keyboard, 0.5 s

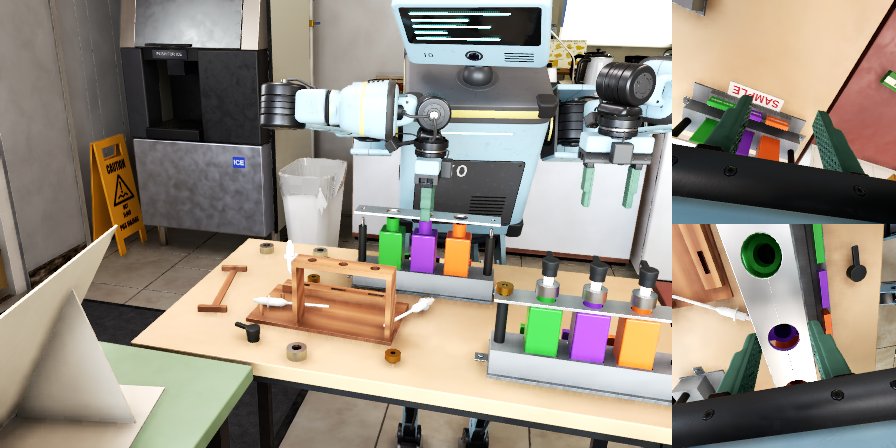R 192 397 1175, 0 100 0, 27 0 96, 47. L 494 325 1026, 0 100 0, 99 0 -12, 62. Base. Camera 576, 0 34 94, 100 0 0

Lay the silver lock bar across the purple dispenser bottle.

R> a1 f7 l1 x10
